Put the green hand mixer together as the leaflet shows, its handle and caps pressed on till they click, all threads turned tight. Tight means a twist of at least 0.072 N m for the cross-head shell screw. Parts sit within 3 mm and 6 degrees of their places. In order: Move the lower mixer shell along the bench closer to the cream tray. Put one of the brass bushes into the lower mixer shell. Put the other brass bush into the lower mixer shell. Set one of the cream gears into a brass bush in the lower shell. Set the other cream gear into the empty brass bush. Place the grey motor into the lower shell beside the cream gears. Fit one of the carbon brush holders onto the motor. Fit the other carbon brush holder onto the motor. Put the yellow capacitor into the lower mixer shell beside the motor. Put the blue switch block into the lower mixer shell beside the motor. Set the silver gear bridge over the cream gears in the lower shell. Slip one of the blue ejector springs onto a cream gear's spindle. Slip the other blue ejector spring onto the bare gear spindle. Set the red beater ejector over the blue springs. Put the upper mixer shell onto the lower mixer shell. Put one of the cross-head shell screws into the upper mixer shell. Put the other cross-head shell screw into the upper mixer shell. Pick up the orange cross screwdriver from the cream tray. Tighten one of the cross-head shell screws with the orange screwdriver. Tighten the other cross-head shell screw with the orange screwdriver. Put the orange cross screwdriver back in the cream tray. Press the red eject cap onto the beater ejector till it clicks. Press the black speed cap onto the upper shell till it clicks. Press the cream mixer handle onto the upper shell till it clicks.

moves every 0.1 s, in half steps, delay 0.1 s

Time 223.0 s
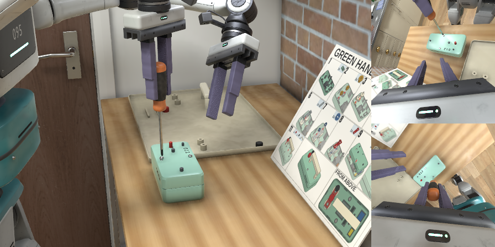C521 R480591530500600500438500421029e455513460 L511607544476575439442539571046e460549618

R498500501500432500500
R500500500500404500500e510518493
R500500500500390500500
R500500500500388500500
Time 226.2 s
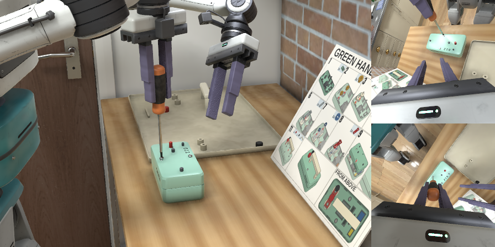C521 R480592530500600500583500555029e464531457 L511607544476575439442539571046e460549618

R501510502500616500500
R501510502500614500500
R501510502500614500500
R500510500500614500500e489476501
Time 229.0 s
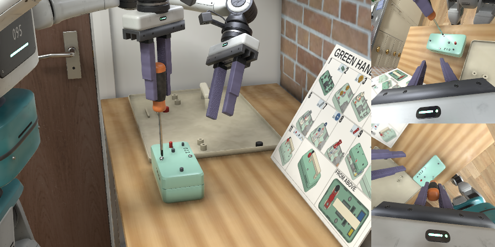C521 R480591530500600500438500422029e455514460 L511607544476575439442539571046e460549618

R500500500500432500500
R500500500500402500500
R500500500500390500500
R500500500500388500500
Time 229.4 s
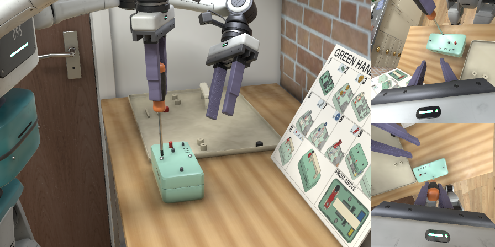C521 R480591530500600500485500401029e458518459 L511607544476575439442539571046e460549618

R498500501500388500500
R498500501500388500500
R500500500500388500500
R499500498500388500500
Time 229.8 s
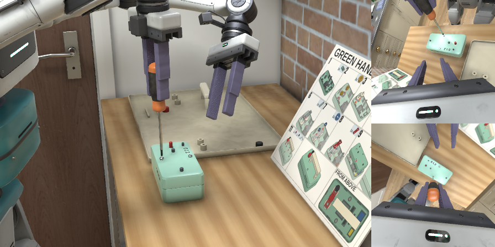C521 R480591531500600500564500424029e461523458 L511607544476575439442539571046e460549618

R500500500500386500500
R500500500498386501500e505514502
R500500500498388501500
R500500500500388500500
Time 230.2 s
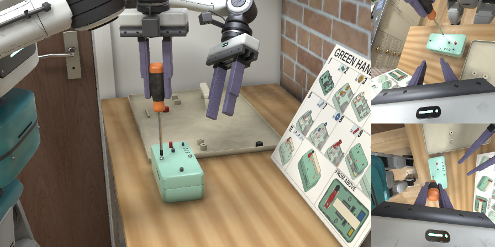C521 R480591530500600500600500499029e463528457 L511607544476575439442539571046e460549618

R500500500500386500500
R502500499500386500500
R500500500500388500500
R500500500500388500500
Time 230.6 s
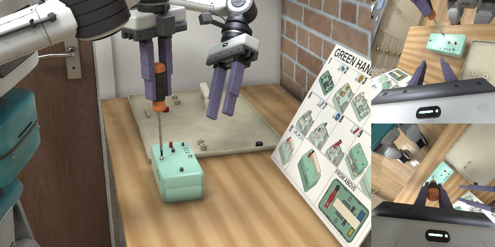C521 R480591530500600500566500575029e464532457 L511607544476575439442539571046e460549618

R500498500500388500500
R500500500500394500500
R500500500500434500500
R500500500
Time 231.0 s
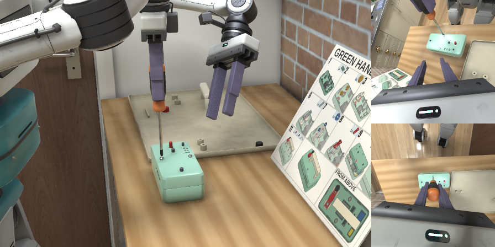C521 R480591530500600500489500599029e465536457 L511607544476575439442539571046e460549618

R500498500499496498500
hold
R500500500500500500500
R500502500
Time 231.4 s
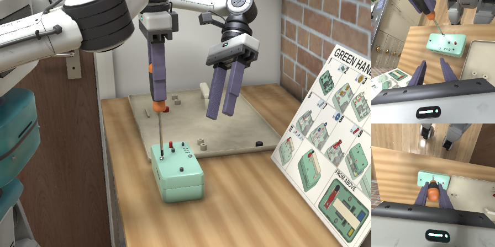C521 R480591530500600500479500598029e465536458 L511607544476575439442539571046e460549618

R498510501
R498518501500508500500
R500514500500548500500
R502510499500590500500
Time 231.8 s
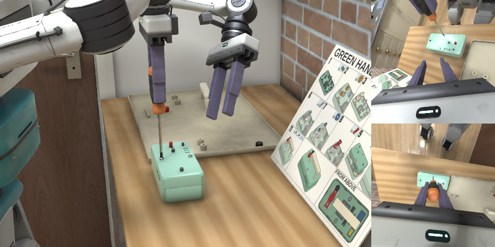C521 R480592530500600500481500598029e466537458 L511607544476575439442539571046e460549618

R502510499500610500500e496486495
R502510499500614500500e496484500
R500510500500614500500e496484500
R500510500500614500500
